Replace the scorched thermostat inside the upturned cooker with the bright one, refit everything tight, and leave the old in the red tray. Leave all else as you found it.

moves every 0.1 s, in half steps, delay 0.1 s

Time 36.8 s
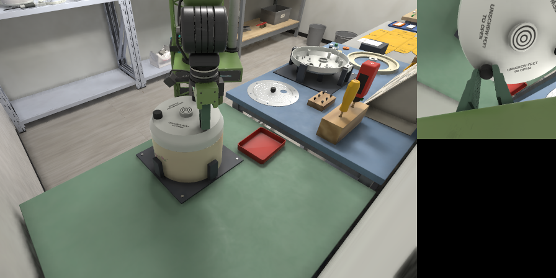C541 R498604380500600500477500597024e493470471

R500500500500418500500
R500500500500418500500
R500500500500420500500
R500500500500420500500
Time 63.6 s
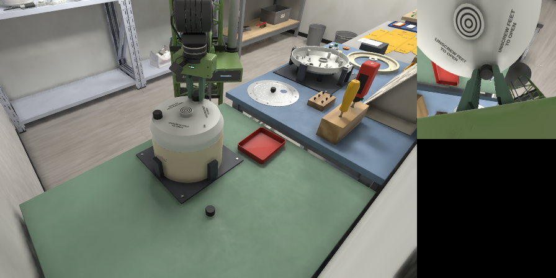C541 R492605414500600500404500528024e490457493

R500498498500418500500
R500498500500420500500
R500498500500420500500
R500498500500418500500
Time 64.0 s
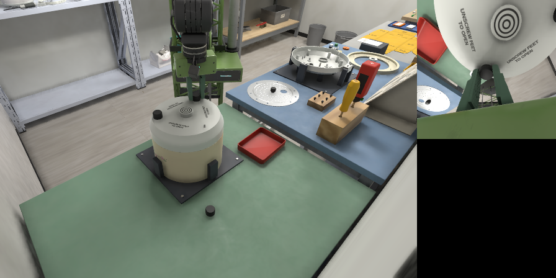C541 R492605414500600500405500468024e490457493

R500498500500418500500
R500498500500420500500
R500498500500420500500
R500498500500418500500
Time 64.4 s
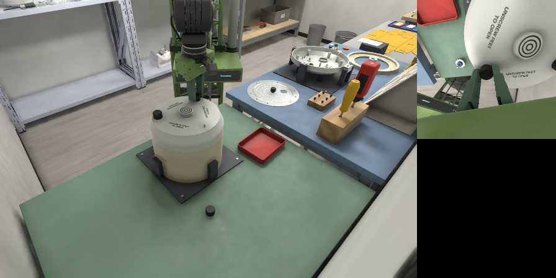C541 R492605414500600500442500419024e490457493

R500498500500418500500
R500498500500420500500
R500498500500420500500
R500498500500418500500
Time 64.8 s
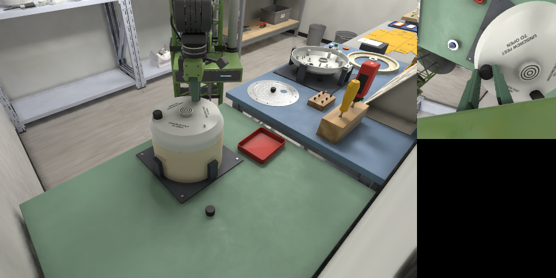C541 R492605414500600500499500400024e490457493

R500498500500418500500
R500498500500418500500
R500498500500418500500
R500498500500420500500
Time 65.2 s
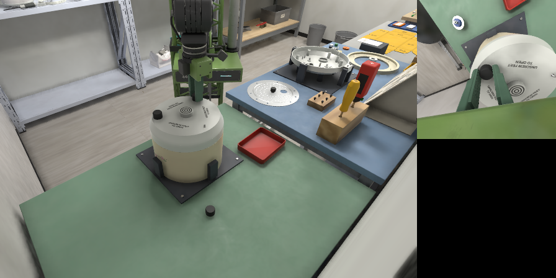C541 R492605414500600500558500418024e490457493

R500498500500420500500
R500498500500418500500
R500498500500440500500
R500498500500474500500
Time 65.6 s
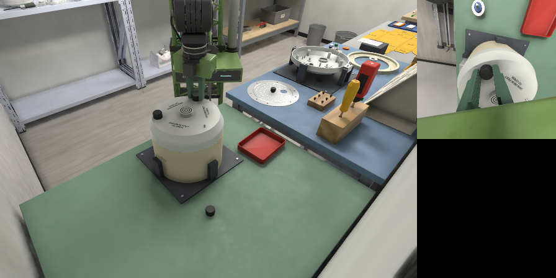C541 R492605414500600500594500467024e490457493

hold
hold
hold
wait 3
R500496500500512500510
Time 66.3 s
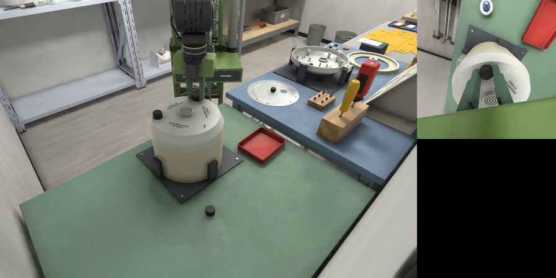C541 R492605414500600500598500478024e490457493

R500496500500526500508
R500496500500550500500
R500500500500572500500
R500500500500580500500
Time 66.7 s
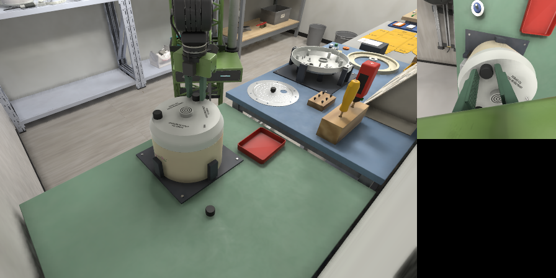C541 R492604414500600500587500451033e490457493

R500500502500582500500
R500500500500582500500
R500500500500582500500
R500500500500582500500
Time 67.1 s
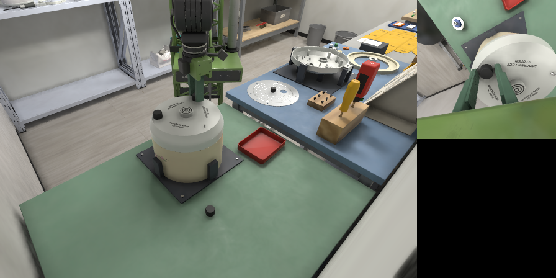C541 R492604414500600500543500410033e490457493

R500500500500582500500
R500500500500582500500
R500500500500582500500
R500500500500582500500
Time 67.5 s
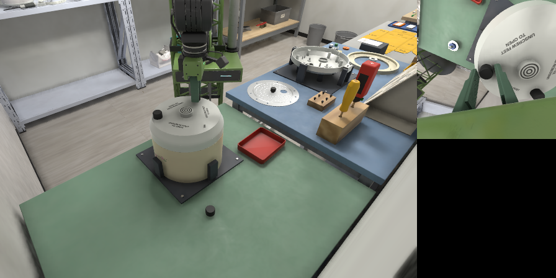C541 R492604414500600500482500402033e490457493

R500500500500582500500
R500500500500582500500
R500500500500582500500
R500500500500582498500
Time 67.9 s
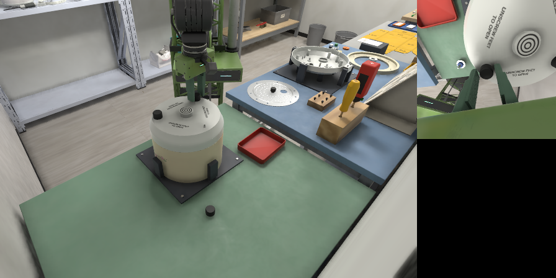C541 R492604414500600500428500431033e490457493

R500500500500582498500
R498500500500582500500
R500500500500582500500
R500500500500582500500
